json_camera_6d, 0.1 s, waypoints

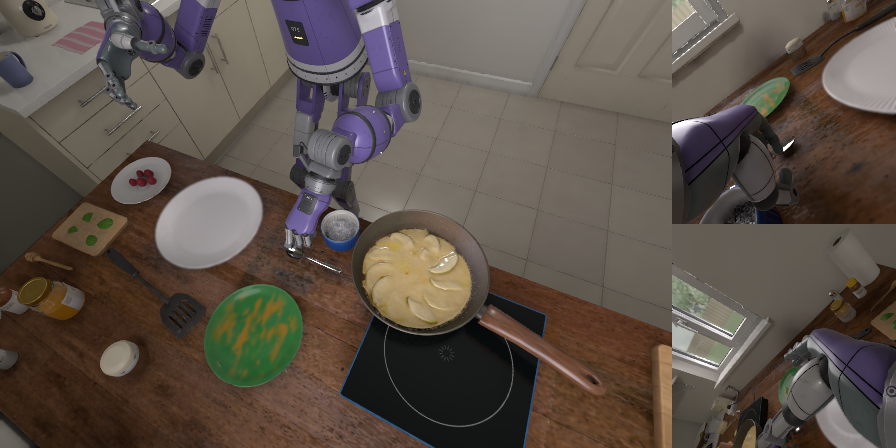R -364 -286 587, 81 52 -27, -56 81 -14, 96, tips 15 -12 123, 21 106 124, 4 106 125, -13 107 122. L -75 34 732, 1 59 80, 50 -70 51, 12, tips 17 -27 106, 17 -65 107, 6 -44 74, -10 -40 66. Camera 1508, -9 -53 -85
{"right": {"position": [-0.364, -0.286, 0.587], "rotation": [-0.149, -0.266, -0.952, -0.564, 0.814, -0.139], "gripper": 0.096, "thumb": [0.015, -0.012, 0.123], "index": [0.021, 0.106, 0.124], "middle": [0.004, 0.106, 0.125], "ring": [-0.013, 0.107, 0.122]}, "left": {"position": [-0.075, 0.034, 0.732], "rotation": [-0.866, -0.396, 0.305, 0.500, -0.699, 0.511], "gripper": 0.012, "thumb": [0.017, -0.027, 0.106], "index": [0.017, -0.065, 0.107], "middle": [0.006, -0.044, 0.074], "ring": [-0.010, -0.040, 0.066]}}

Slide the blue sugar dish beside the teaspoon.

{"right": {"position": [-0.364, -0.285, 0.587], "rotation": [-0.149, -0.266, -0.952, -0.564, 0.814, -0.139], "gripper": 0.096, "thumb": [0.015, -0.012, 0.123], "index": [0.021, 0.106, 0.124], "middle": [0.004, 0.106, 0.125], "ring": [-0.013, 0.107, 0.122]}, "left": {"position": [-0.075, 0.027, 0.723], "rotation": [-0.866, -0.396, 0.305, 0.500, -0.699, 0.511], "gripper": 0.010, "thumb": [0.017, -0.029, 0.106], "index": [0.018, -0.063, 0.107], "middle": [0.006, -0.044, 0.073], "ring": [-0.010, -0.040, 0.066]}}
